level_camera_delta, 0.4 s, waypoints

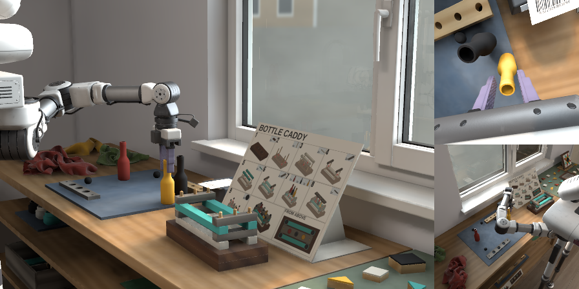R -151 417 1895, 0 100 0, 46 0 -89, 38. Base. Camera 538, 0 18 98, 100 0 0

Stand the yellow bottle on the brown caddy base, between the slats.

R500500500500500500462 B500500500
